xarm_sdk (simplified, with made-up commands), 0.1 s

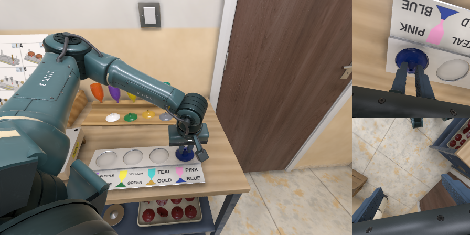R 378 -247 333, 0 0 -100, 0 100 0, 110. L 403 220 44, 19 17 -97, -65 76 0, 16. Base. Head 35 38. Camera 100 49 450, 65 45 -61, 57 -82 0
right.set_servo_cartesian([377.7, -247.2, 332.8, 180.0, 0.0, 180.0])
right.set_gripper_position(850)
left.set_servo_cartesian([402.9, 219.6, 43.6, 179.7, 14.9, -139.7])
left.set_gripper_position(127)
base.move(0.0, 0.0, 0.0)
head.move(34.5, 37.9)

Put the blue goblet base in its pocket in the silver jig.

left.set_servo_cartesian([402.8, 219.7, 43.8, 179.7, 14.9, -139.8])
left.set_gripper_position(204)
